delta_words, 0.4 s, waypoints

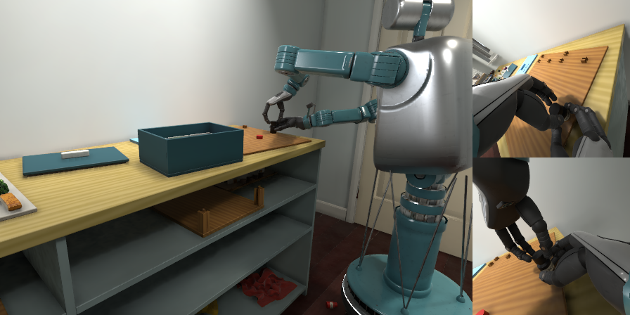R 184 238 1378, -88 37 -29, -31 0 95, 24, tips 16 27 124, 24 67 126, 6 66 125. L 177 201 1376, 0 100 0, 97 0 23, 32, tips 15 -24 124, 24 -72 125, 7 -71 125. Base. Camera 1068, 1 27 96, 100 -2 0

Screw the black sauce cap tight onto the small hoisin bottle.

R right 0 tipaway 0 close 14t500509498i499494498m500497499 L right 1 down 2 near 1 ccw 14 close 11t500495500i500507500m500506500 B500500500
